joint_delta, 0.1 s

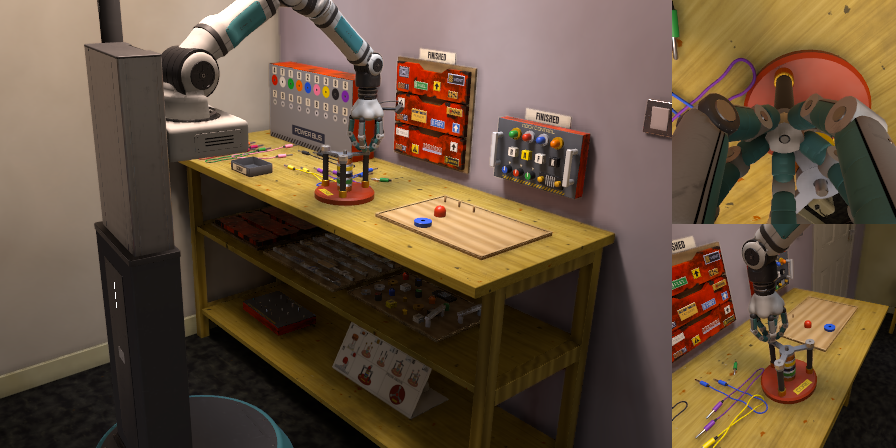R joints -13 51 78 0 51 -168, 684 140 156, 0 0 -100, -100 -1 0, 22, tips 0 -19 146, 18 -6 147, 11 15 147, -12 16 146, -17 -6 146. Torso joints 837. Base. Camera -574 -1649 704, 51 79 -35, 84 -54 1

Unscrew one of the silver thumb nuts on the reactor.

R500498502502499501485t500505498i493504497m496493497r506495497l507502497 B500500500
